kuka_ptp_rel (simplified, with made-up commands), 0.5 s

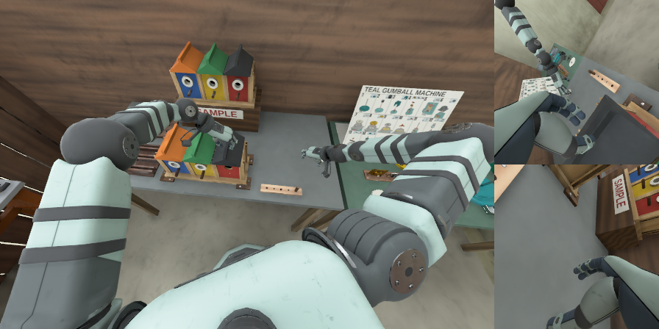R joints 128 73 -1 100 0 7 -106, 422 -477 842, 8 -30 -95, 89 46 -8, 72, tips 13 -3 104, 20 82 106, 6 81 105, -8 33 55. L joints 112 -16 6 56 -53 -39 -63, 523 -89 1010, 15 -8 -99, 46 89 0, 24, tips 13 -21 104, 20 -58 105, 5 -58 105, -9 -34 55. Torso joints 797. Base. Camera 116 -26 1517, 50 -19 -85, -35 -94 0

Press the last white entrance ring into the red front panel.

R: PTP_REL {A1 -36.79, A2 -4.95, A3 23.20, A4 -40.12, A5 -15.53, A6 -33.83, A7 25.31}
R: GRIP(71.4)
L: PTP_REL {A1 0.18, A2 -0.03, A3 -0.08, A4 0.28, A5 -0.05, A6 0.18, A7 -0.06}
L: GRIP(24.5)
